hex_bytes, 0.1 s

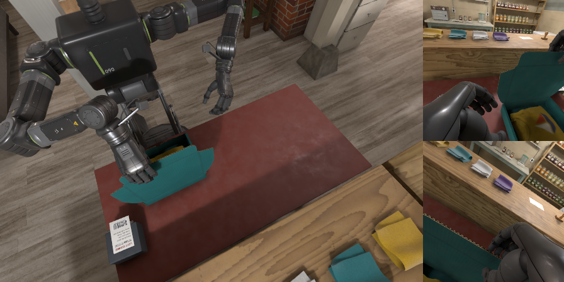R -219 612 246, 12 99 6, 44 0 -90, 28, tips 15 25 125, 21 69 125, 4 69 126, -12 68 122, -28 72 109. L -40 655 512, -58 74 -33, -50 0 87, 42, tips 15 -18 124, 21 -75 126, 4 -76 126, -12 -76 121, -28 -78 110. Base. Camera 932, -4 88 48, 100 5 0

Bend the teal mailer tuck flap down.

800800800800800800C8A8018228008007ED8008007E68008007E78007FF7EB8008008008008008008008E0800800800800800800800800800800800800800800800800800800
